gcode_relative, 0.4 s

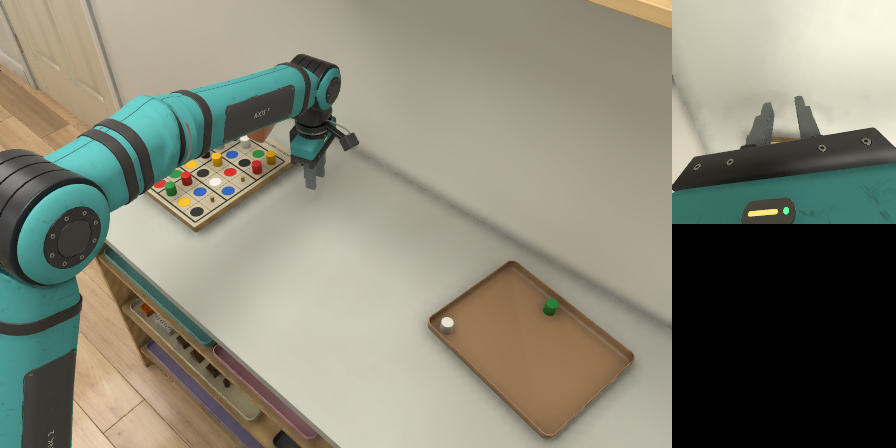R 726 418 80, 0 1 -100, -77 -63 0, 30. Camera 364 -394 886, 31 61 -73, 89 -45 0

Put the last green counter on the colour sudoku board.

G91 G1 X47.1 Y-80.3 Z0.4 A-0.4 B0.1 C3.5 S29.8
